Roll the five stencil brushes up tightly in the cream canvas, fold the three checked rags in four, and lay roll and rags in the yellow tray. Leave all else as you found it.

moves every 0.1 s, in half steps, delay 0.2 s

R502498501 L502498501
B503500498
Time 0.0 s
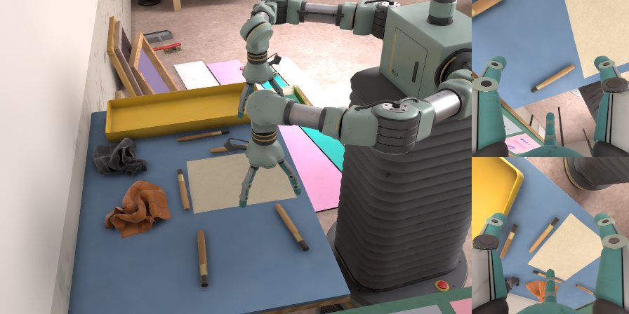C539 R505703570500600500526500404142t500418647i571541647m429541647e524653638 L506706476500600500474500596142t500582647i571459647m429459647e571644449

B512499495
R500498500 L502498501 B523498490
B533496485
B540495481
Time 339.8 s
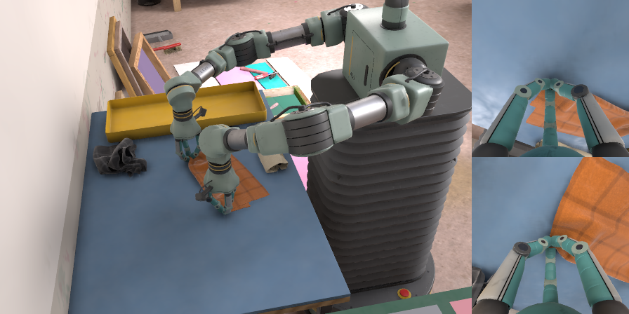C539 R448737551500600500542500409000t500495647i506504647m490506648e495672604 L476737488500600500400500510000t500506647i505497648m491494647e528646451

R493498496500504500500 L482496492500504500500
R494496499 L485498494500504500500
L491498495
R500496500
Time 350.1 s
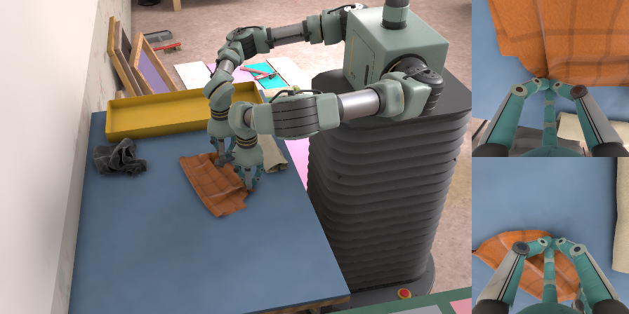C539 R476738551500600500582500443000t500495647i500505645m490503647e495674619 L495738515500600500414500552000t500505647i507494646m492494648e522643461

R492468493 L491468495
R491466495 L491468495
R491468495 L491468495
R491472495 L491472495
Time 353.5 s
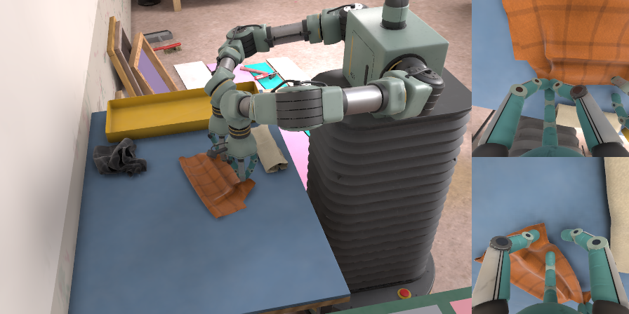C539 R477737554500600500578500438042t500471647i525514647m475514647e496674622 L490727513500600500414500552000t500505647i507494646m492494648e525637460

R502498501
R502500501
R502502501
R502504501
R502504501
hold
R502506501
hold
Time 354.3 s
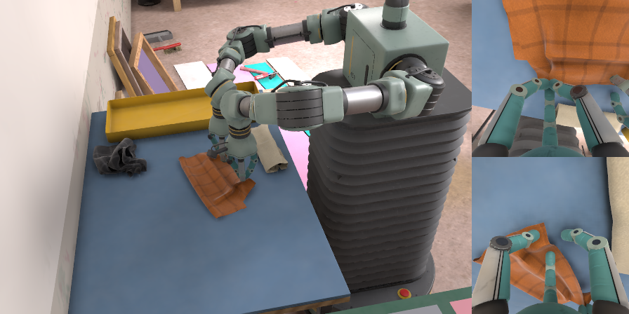C539 R477738554500600500578500438041t500471647i525514647m475514646e496675622 L491727513500600500414500552000t500505647i507494646m492494648e525637460

Rt500499500
hold
Rm499501501
Ri500501500
Rt500503500i496498500m503498500
R502504501t500504500i495498500m504498500
R501504498t500504500
R502504496t500504500i496498500m503498500
R500504496t500504500i496498500m503498500
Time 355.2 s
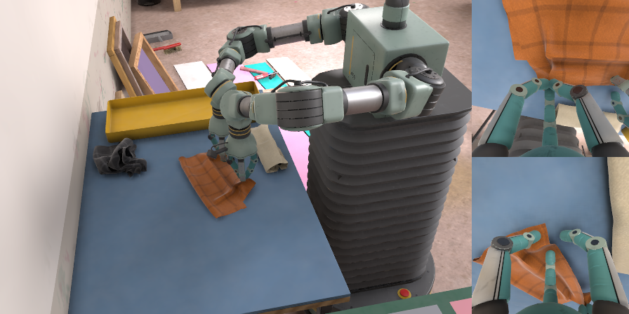C539 R477738554500600500578500438035t500474646i522513647m478513646e496675622 L491727513500600500414500552000t500505647i507494646m492494648e524637460

R500504496t500504500i496498500m503498500
R500504496t500504500i496498500
R500504496t500503501i496498500m503498501
R500504496t500503501i496498500
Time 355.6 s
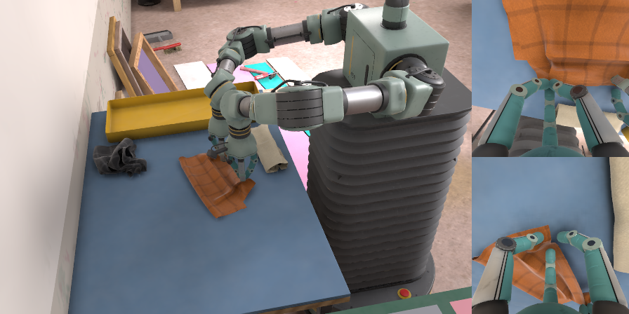C539 R477738553500600500578500438025t500480646i518510646m482511646e496675621 L491727513500600500414500552000t500505647i507494646m492494648e524637460

R500504496t500503501m503498501
R503504495t500504500i496498500m503498500
R503504495t500504500i496498500m503497500
R503504495t500504500i496498500m503497500
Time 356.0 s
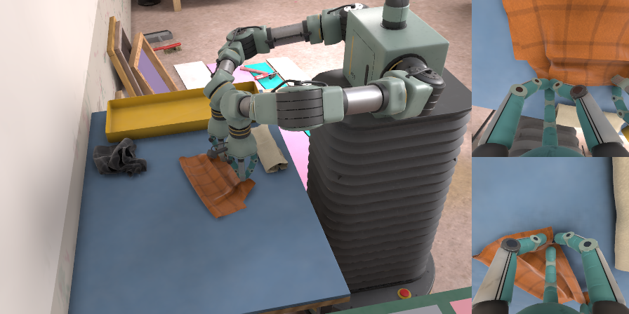C539 R476738552500600500578500438016t500485646i514508646m486509646e495675620 L491727513500600500414500552000t500505647i507494646m492494648e524637460

R500504496t500503501i496498501m503498501
R500504496t500503501i496498500m503498501
R500506496t500504501i496497500m503498501
R500506496t500505500i495497499m504497500
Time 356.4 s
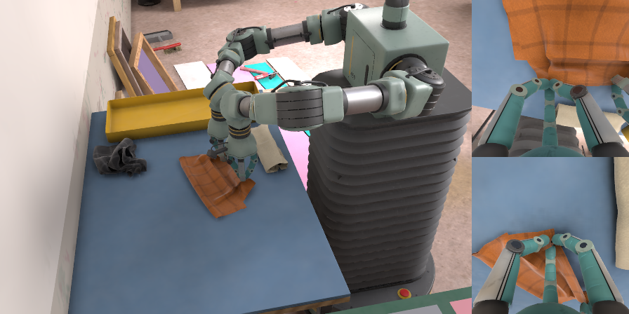C539 R476738551500600500578500438007t500490646i510506647m490506646e495675618 L491727513500600500414500552000t500505647i507494646m492494648e524637460

Rt500501500i494497499m505497500
R503506499t500500499i497499499m505496499
Rt500506497i493496496m506496496
R502506501t500513494i485493491m512492492
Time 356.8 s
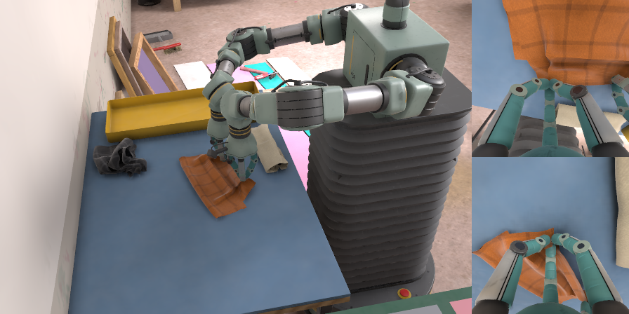C539 R476738550500600500578500438004t500490648i510505648m492505648e495674617 L491727513500600500414500552000t500505647i507494646m492494648e524637460

Rt500518491i479489486m519489487
Rt500518490i478489485m520488485
hold
hold
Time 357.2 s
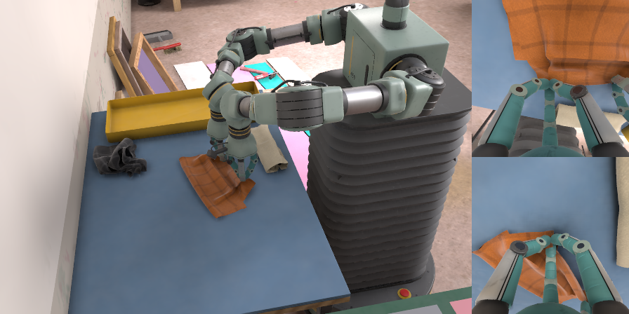C539 R476738550500600500578500438001t500493647i509504647m493505647e495674617 L490727513500600500414500552000t500505647i507494646m492494648e524637460

R502496501
R502494501
R500488500
R500482500
R498476499
R498472499
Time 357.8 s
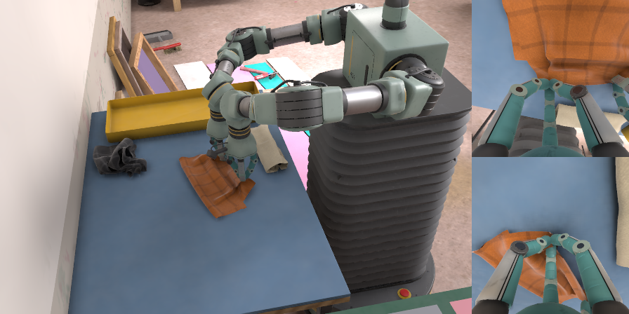C539 R476738550500600500578500438001t500493647i509503647m493506647e495674617 L490727513500600500414500552000t500505647i507494646m492494648e525637460

R498470499
R498472499
R499474497
R499478497
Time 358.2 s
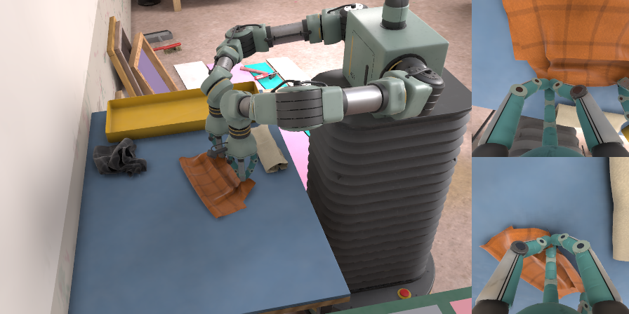C539 R475733549500600500578500438001t500493647i509503647m493505647e495671617 L490727513500600500414500552000t500505647i507494646m492494648e525637460

R498482499
R500486500
hold
hold
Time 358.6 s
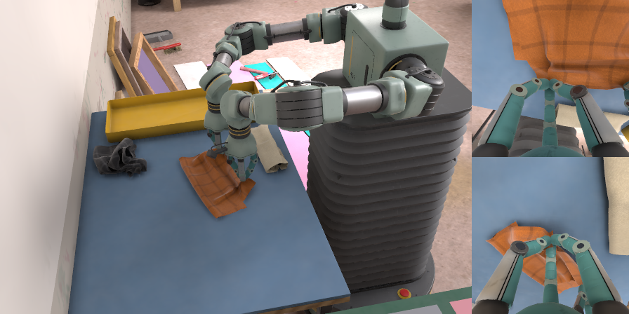C539 R474729549500600500578500438001t500493647i509503647m493505647e494669617 L490727513500600500414500552000t500505647i507494646m492494648e525637460

hold
R496490498499500502500 L499492497499500502500
R491484495 L494484494
R485474490498500504500 L489476492498500504500
R480466487498500504500 L483468489498500504500
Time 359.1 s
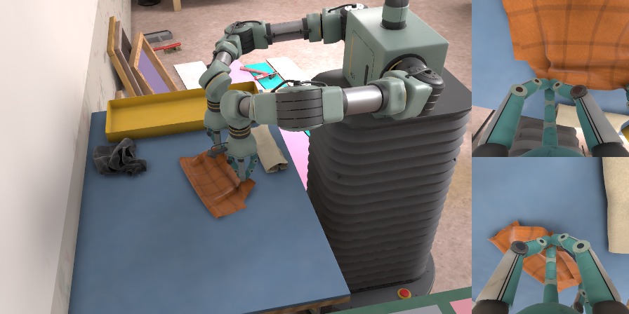C539 R474728549500600500578500438001t500493647i509503647m493505647e494668617 L490727513500600500414500552000t500505647i507494646m492494648e525637460

R475458484498500504500 L478462486497498505500
R471456482498500504500 L475458484
R470454479497500505500 L475456484497500505500
R470454479497498505500 L476456482497500505500
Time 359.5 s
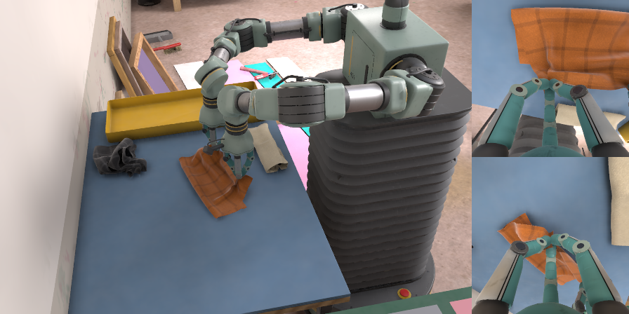C539 R470723547498600499578501438001t500493647i509503647m493505647e494664614 L487722511498600499414499551000t500505647i507494646m492494648e526634459

R469454481496498507500 L476458482497500505500
R468454480496498507500 L474458481497500505500
R464458478496500507500 L468462480496500507500
R462464477495500509500 L464464478495500509500
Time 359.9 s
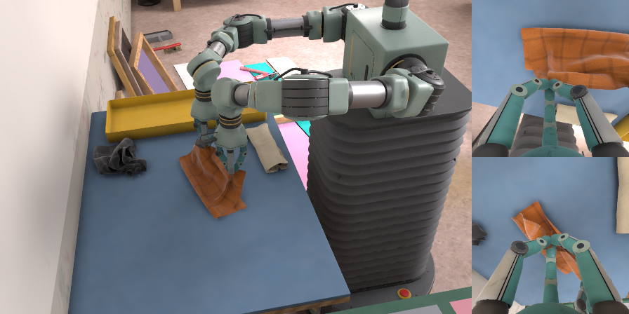C539 R464716543495600497579502438001t500493647i509503647m493505647e493659610 L482715508495600497414497551000t500505647i507494646m492494648e527629459

R461470476494500511500 L459468475494500511500
R459470475493500512500 L459470475493500512500
R457470474493500512500 L457474474493500512500
R457474474493500512500m520487486 L457474474493500512500
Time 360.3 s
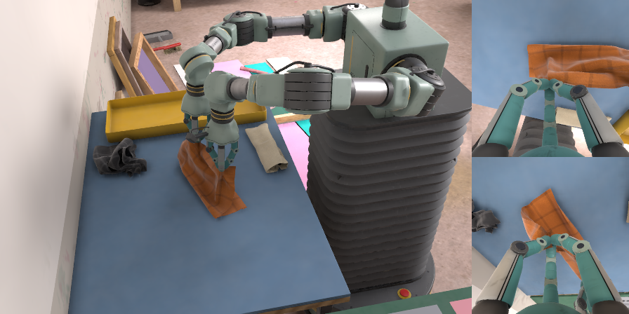C539 R457709538490599495579504438001t500493647i509503647m493505647e494655605 L475709503490599495414494551000t500505647i507494646m492494648e528626459

R455480473493500512500 L456480471493500512500
R455488473495500513500 L455488473493500512500
R455500473495500513500 L455500473492500514500
R455510473492500514500 L455510473492500514500
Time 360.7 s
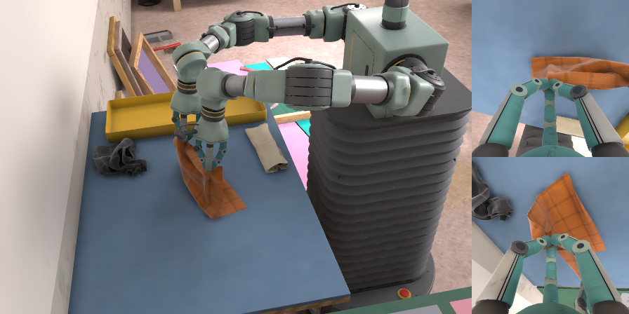C539 R449705533483598491578507438001t500493647i509503647m493505647e494653600 L467705498483598491415490552000t500505647i507494646m492494648e529625460

R454516475492500514500 L455514473492500514500
R456518476492500514500 L457516474493500512500
R462516477493500512500 L461516479493500512500
R468512483494500511500 L468514480494500511500
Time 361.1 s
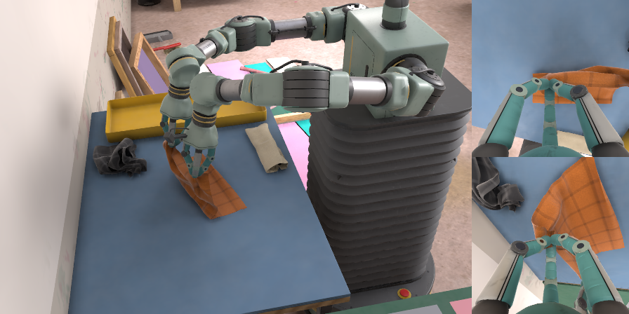C539 R440706528476596487578511438001t500493647i509503647m493505647e495655594 L458706493475596487416485552000t500505647i507494646m492494648e527627461

R477510487495500509500 L475510487495500509500
R484506491 L482506490
R493502496 L490502497498500504500
R498498499499500502500
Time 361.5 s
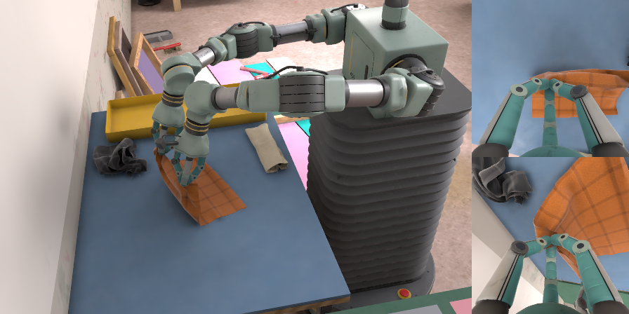C539 R433709524470594484577514438001t500493647i509503647m493505647e496658589 L451709489469594484417482553000t500505647i507494646m492494647e526630462

hold
hold
L504496502
hold
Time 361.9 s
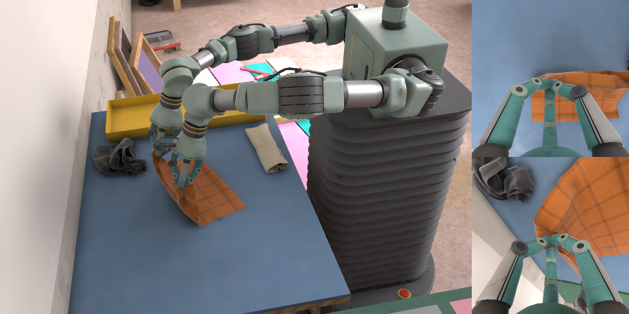C539 R431710523468593483577515437001t500493647i509503647m493505647e496658587 L450710488468593483417481553000t500505647i507494646m493495647e525631462

hold
R504496505 L504496502
R506496506
hold
L504496502
hold
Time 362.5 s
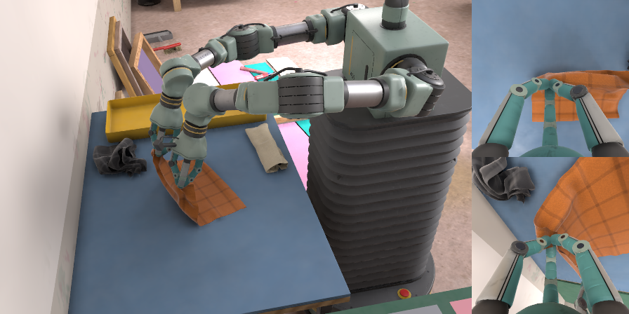C539 R432710523468593483577515437001t500493647i509503647m493505647e496658587 L450710488468593483417481553000t500505647i507494646m493495647e525631462

hold
R501498498499500502500 L499496497
R498496495498500504500 L497496494502498501500
R492496489496498507500 L493496487501498503500
R490496485494498511500 L492498482503498504500
R488496480493498512500 L487496477
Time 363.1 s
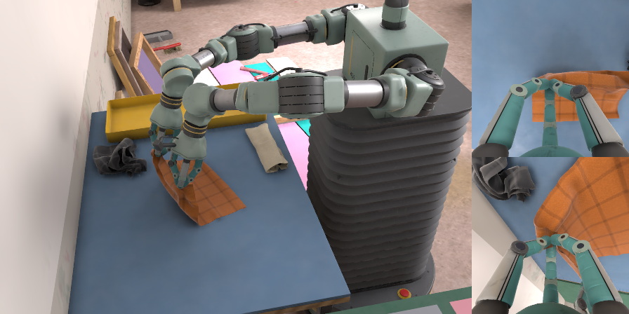C539 R431710523468593483576515437001t500493647i509503647m493505647e496659587 L450709488468593483417481553000t500505647i507494646m493495647e525631462

R485496478495498513500 L487496474503500504500
R484496475494498515500 L485496473502500505500
R483496477494496515500 L485496473503498506500
R486496476492496514500 L485496473
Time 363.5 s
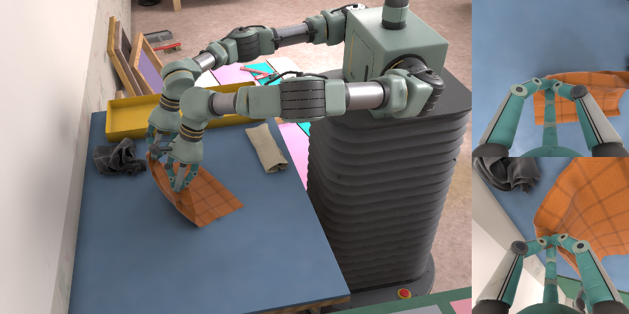C539 R428709519462590479576518438001t500493647i509503647m493505647e497660586 L447709484466593484417479552000t500505647i507494646m493495647e526632460

R485496478492498514500 L487494474502498505500
R486496481493498512500 L487494477502500505500
R488496484494498511500 L490494481
R493496487497498510500 L493496487501500503500
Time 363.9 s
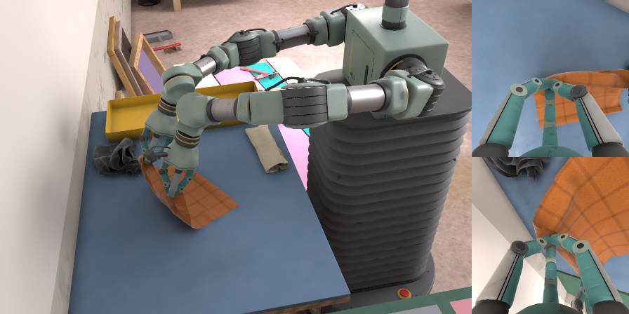C539 R424709514455586475576522439001t500493647i508503647m493506647e498662583 L444709479464592486417475550000t500505647i507494646m493495647e527634458

R495496493 L495496493
R499496497498500504500 L497496496
hold
hold
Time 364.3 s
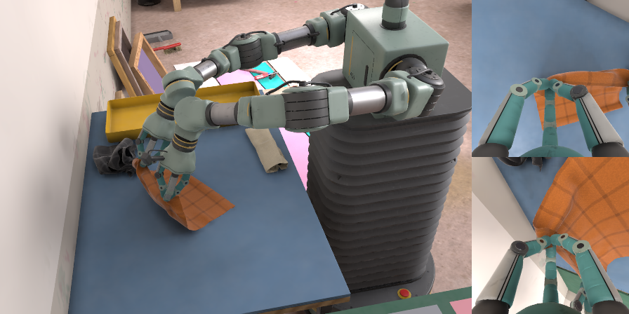C539 R422709511450582473575525439001t500493647i508503647m493506647e498663581 L442709476462591486418473550000t500505647i507494646m493495647e527635456

hold
hold
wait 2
R504498505501496498500 L508498507500496500500
R503498506502494496500 L512498511497492501500
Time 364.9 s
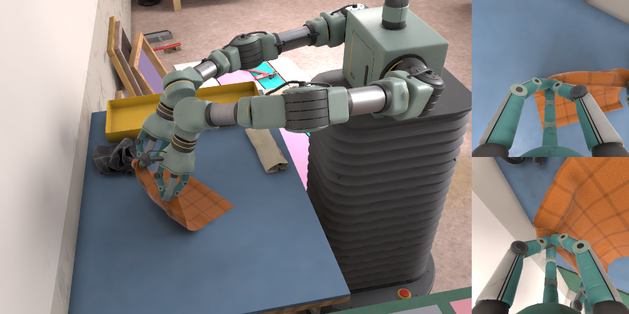C539 R422709511450582472575525439001t500493647i508503647m493506647e499663580 L442709475462591486418473550000t500505647i507494646m493495647e527635456

R505498507504490493500 L519500520494488499500
R505498507503488490500 L524500527492486498500
R507500508502484488500 L528502532490484497500
R506500510502484488500 L530502532489482499500
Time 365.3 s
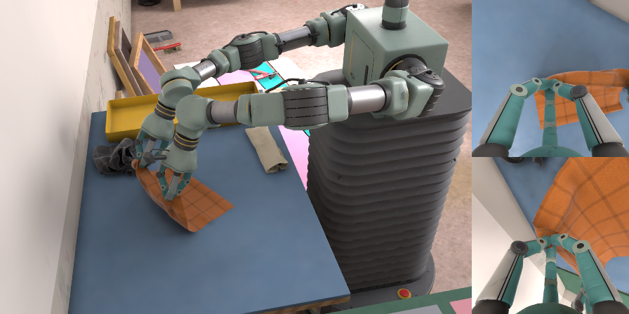C539 R422709511453584472578524442001t500493647i508503647m493506647e499662579 L444709477463591483415474546000t500505647i507494646m493495647e527634457

R509500509504486489500 L534502534489480499500
R512502511503488490500 L535504533492480498500
R521504516505488491500 L532506533496484495500
R526508523508490490500 L531510531501488494500
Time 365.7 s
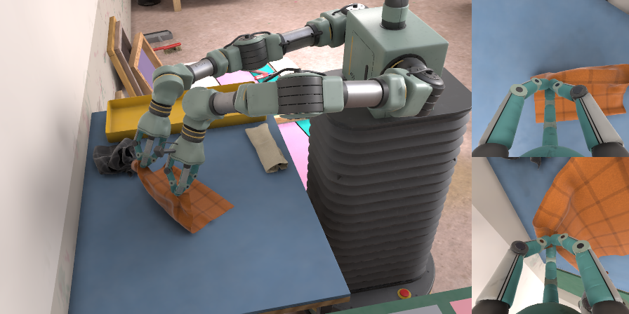C539 R422710512463588469585518450001t500493647i508503647m493506647e502660572 L449710482466590473410478538000t500505647i507494646m493495647e525631462

R530512532511492492500 L530512532507490492500
R534514534512492491500 L530514532511492492500
R536518538514492492500 L529514530512492491500
R535516533512492491500 L529516530512494491500e495510504
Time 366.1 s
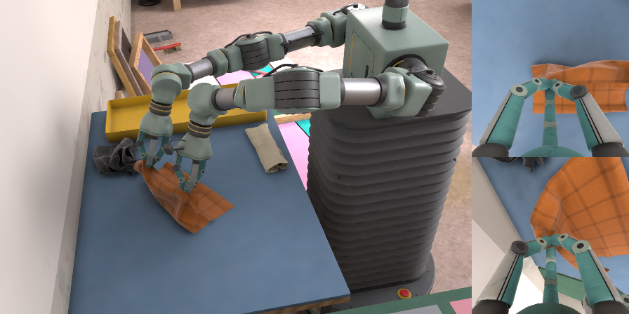C539 R425712515469591472589516456000t500493647i508503647m493506647e503659570 L454713487472592472407481531000t500505647i507494646m493495647e524630466

R535516533512494491500 L530516528512494491500
R534516530512494491500 L530518528512494491500
R531520531511496492500 L527520526511494492500
R528524527509496491500 L525524525511496492500
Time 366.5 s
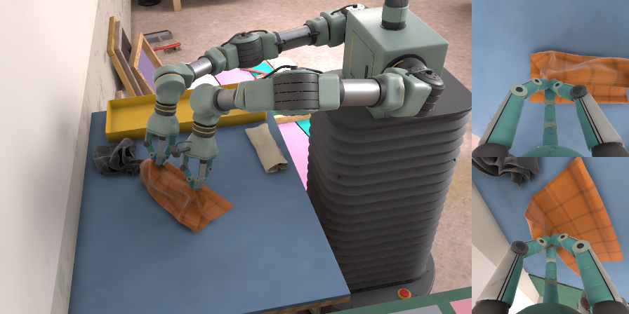C539 R431716520476594478591514462000t500493647i508503647m493506647e499661579 L459716493478595478405484525000t500505647i507494646m493495647e523631466

R527528526509498491500 L523528524509498491500
R526530523509500491500 L521528523509500491500
R526530523509500491500 L522530521509500491500
R523530524509500491500 L522530521509500491500
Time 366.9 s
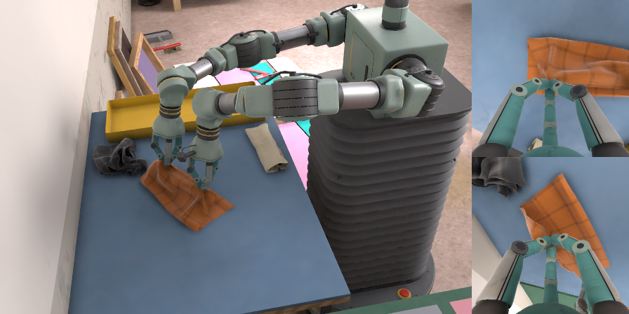C539 R435721525481597483593512464000t500493647i508503647m493506647e497663584 L463721497484597484403487522000t500505647i507494646m493495647e523634465

R522530521508500490500 L522532521509500491500
R523530520508500490500 L521532520509500491500
R521532520508500490500 L518532517510500490500
R520534518508500493500 L516534516513500489500
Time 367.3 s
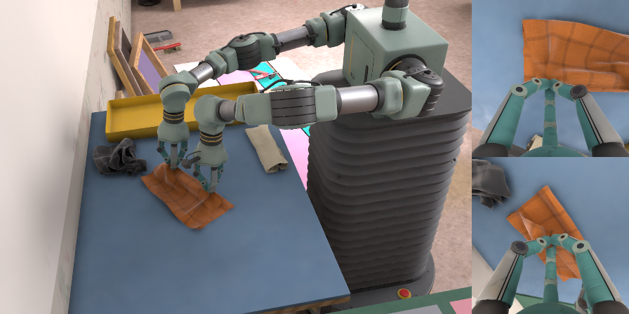C539 R439727528487598488593508465000t500493647i508503647m493506647e497665585 L467727501489599489403492522000t500505647i507494646m493495647e522638464

R516532516507500495500 L514532512513500489500
R514526512505500496500 L510528510511500488500
R512520511505500496500 L508518507509500491500
R510514508 L508514507506500494500
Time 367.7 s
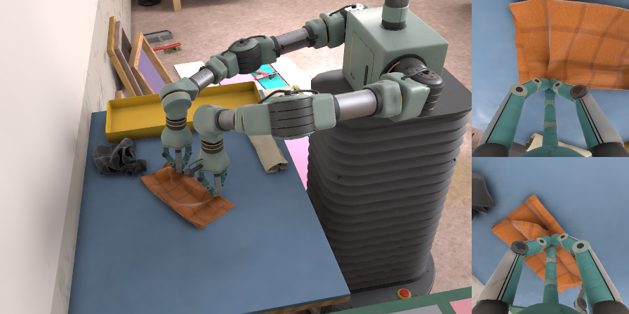C539 R441733531491599493594506465000t500493647i508503647m493506647e498668584 L470733504496600497402497521000t500505647i507494646m493495647e521644463

R508506507 L505506503504500497500
hold
L504500502
hold
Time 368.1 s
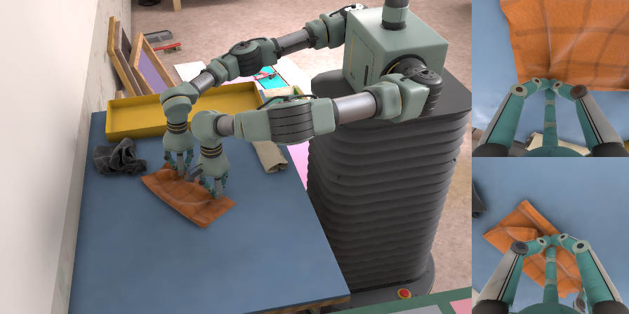C539 R442736532493600495594505465000t500493647i508503647m493506647e498670584 L471736504500600500402500521000t500505647i507494646m493495647e521647463

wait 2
R505498503
R505502503 L503502504
R506504506 L504506505
R506504506
